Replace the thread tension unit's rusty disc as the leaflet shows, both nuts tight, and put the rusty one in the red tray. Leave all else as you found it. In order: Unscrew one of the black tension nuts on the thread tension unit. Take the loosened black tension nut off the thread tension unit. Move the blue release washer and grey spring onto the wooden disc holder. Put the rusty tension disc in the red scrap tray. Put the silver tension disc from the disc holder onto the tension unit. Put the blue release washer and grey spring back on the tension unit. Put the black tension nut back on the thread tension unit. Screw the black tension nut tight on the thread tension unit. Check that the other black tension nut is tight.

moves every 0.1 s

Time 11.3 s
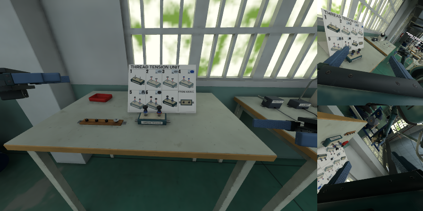C528 R558538295403507523476460411110e615599244 L434519329586507551551476417110e368558241

hold
R500498500 L500498500
R500491500e500491500 L500491500e500491500
R500483500e499483499 L500483500e500483500
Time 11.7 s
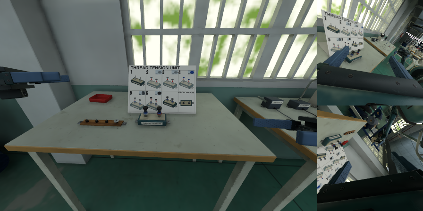C528 R558536295403507523476461411110e615598245 L434518329586507551551476417110e368557241

R500478500e500478500 L500477500e500477500
R500474500e503475502 L500474500e500476502
R500475500e503476502 L500475500e500477502
R500479500e500480500 L500480500e500480500
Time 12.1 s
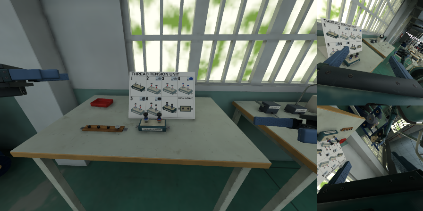C527 R556534296403507525475461412110e613597245 L432516332587507549549476416110e365556246

R500481500e499481500 L500481501e500480500
R500481500e499481500 L500480500e500480500
R500482500e499481499 L500481500e500481499
R500486500e497484497 L500486500e500483498
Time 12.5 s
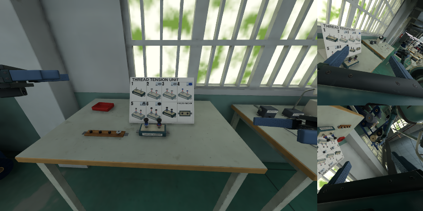C528 R555534294403507524475461411110e612597243 L431516329586507550550476417110e364556243

R500493500e497492497 Le500491498
hold
hold
hold
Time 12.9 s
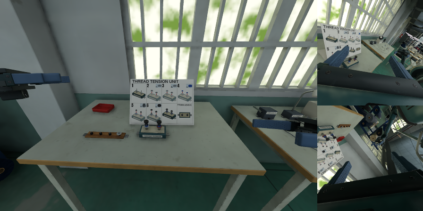C528 R553534295403507524475460411110e609595243 L429516330586507550550476417110e362554243

hold
hold
B507503497
B520508490
B534514483
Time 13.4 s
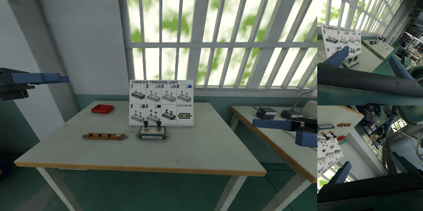C527 R553534296403507525475461411110e608595245 L429515332587506549549476416110e362554246

B544518479
B550520476
B550520476
B546519478
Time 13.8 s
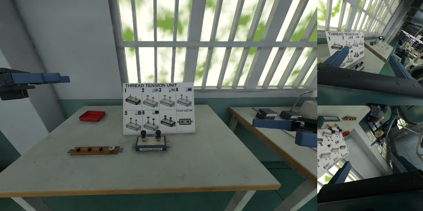C527 R558537298403507524475460412110e614598246 L434519333587507549549476417110e367557246

B536515482
B524510488
hold
hold
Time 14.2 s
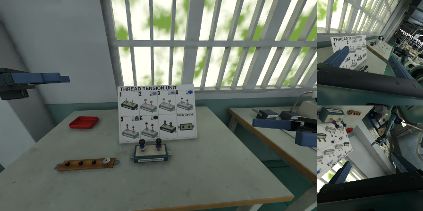C527 R559536296403507523477460411110e616597245 L434518329586507551551476417110e369556241

hold
hold
hold
hold
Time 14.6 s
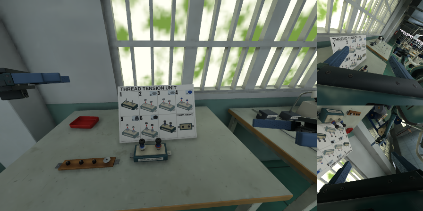C527 R559536296403507523477461411110e615597245 L434518329586507551551476417110e369556242

hold
R496503504498501497460 L500507500499498502460
R490506509496502494460 L500515500497495504460
R484510513494504490460 L501524499495492506460e499502487
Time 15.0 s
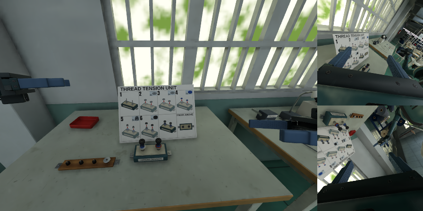C527 R555538299404514524472459413092e618594246 L434522329583512555556476421093e368555239

R479513517493505487460 L501531498493489509460e500511488
R477514519492505486460 L500535498493488510460e501513489
R477515519491506486463 L499536498493488510460
R479513517492506487500 L499532498493489509461
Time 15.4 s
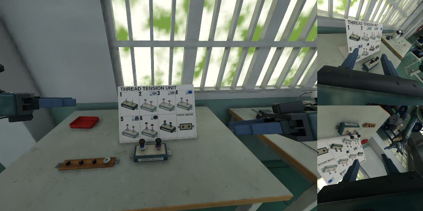C527 R545544307412537528456456422056e628578249 L434537329569529567573477435057e369560234

R482511515493505489500 L499528498494490508500
R484511515494504490500e508463517 L499526498494491507500
R485511515494504490500e495484532 L499525498495491507500
R485510515493505490500e486499542 L500526498495491507500
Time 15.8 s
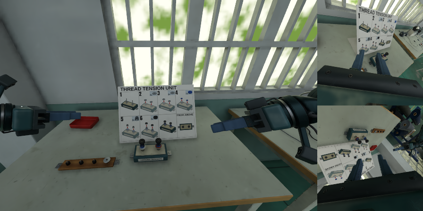C527 R538549313421554529445457429042e631564258 L434549328555542573583481448032e369562232

R482511515493505489500 L500528498494490508500
R480513516492505487500 L499532497493489509500
R478514518491506485500 L499535496492488510500
R477514518491506484500 L498536496492487510500
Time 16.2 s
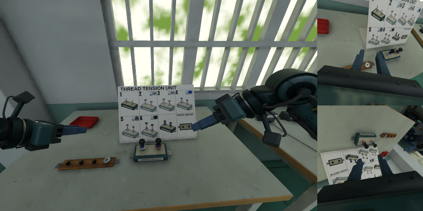C527 R529555321436572527431461439042e620562279 L434564326535556575593488466032e368558231

R478513518492505485500e468484542 L498535496493487510500
R478513518492505485500 L499534496493488509500
R479513517491506485500 L499529497493490508500
R481513516491506485500 L498521498495493506500
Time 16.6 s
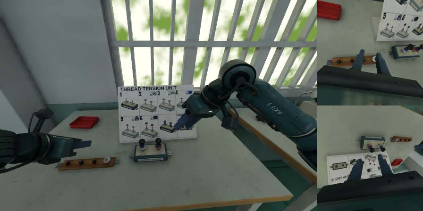C527 R519561328457588520418472450042e604556297 L433578325514567573598498482032e367538236

R483512514491506486500e466482524 L499512499497495503500
R484511511492505486500e473474518 L500505500
R486510510492505485500e474468515 Le501496502
R489509509491506485500e473467512
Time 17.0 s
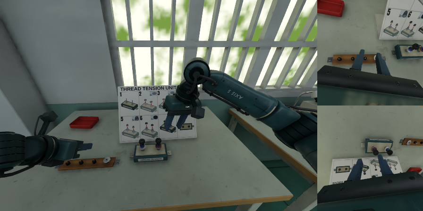C527 R513566333480597511409486460042e590545305 L433580325511569572599500486032e369530240

R491508507491506486500e474470509
R492507506492505486500e473474507
R490508507494504489500e472479506
R485513511496502494500e475490505
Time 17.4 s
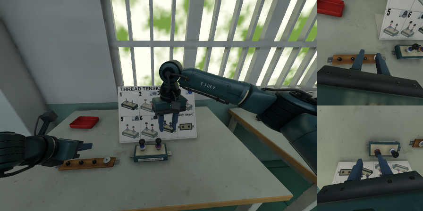C527 R509570337499600500405500468042e578533309 L433580325511569572599499486032e369530240

R483518514
R483522514500500500500 L500500500
R486523511
R491522506
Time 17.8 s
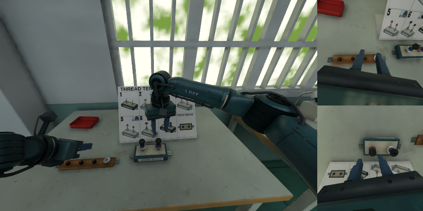C527 R502580342500600499405500468042e569536311 L433580325511569572599499486032e369531239

R496516502
R499508500
hold
hold
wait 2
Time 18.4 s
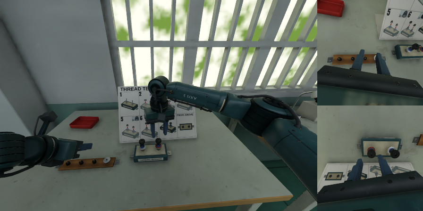C527 R501583342500600500405500468042e569538311 L433580325511569572599499486032e369531239

hold
L499500500
L496499501500499500500
L494499502500498500500
L492499502500497500500e499506497
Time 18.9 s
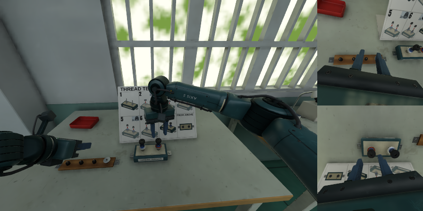C527 R501583342500600500405500468042e569538311 L432579325510569572599499487032e368532239

L490499502501497500500e498506493
L489499502501497499500e499509493
L489498502501496499500e498512493
L489499503501496499500e499514495
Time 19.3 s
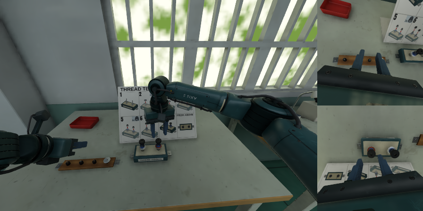C527 R501583342500600500405500468042e569538311 L427579326507568573600498492032e368537236

L491500504500497498500e499514496
L493501504500497497500e499517497
L495501504e498520500
L499501505500499498500
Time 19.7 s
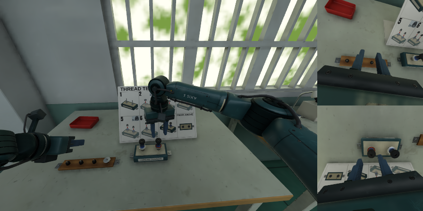C527 R501583342500600500405500468042e569538311 L424579328506567574600495496032e367544234

L503501506500500497500
L507501507500501498500
L510501507500502498500
L513500507500503499500
